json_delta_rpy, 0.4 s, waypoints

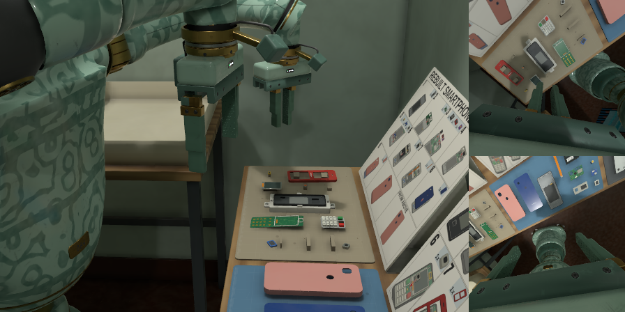R 432 -58 309, 0 0 -100, 0 -100 0, 110. L 415 369 197, -1 -1 -100, -63 -78 1, 17. Base. Camera 674 -682 575, -30 87 -39, 95 32 -2

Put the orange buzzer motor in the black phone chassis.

{"right": {"position": {"x": 0.2, "y": -0.1, "z": -0.1}}, "left": {"position": {"x": 31.4, "y": 75.1, "z": -94.2}, "rotation": {"roll": -0.1, "pitch": -0.9, "yaw": -26.9}}, "base": {"forward": 0.1, "left": 0.0, "turn_left": 0.0}}
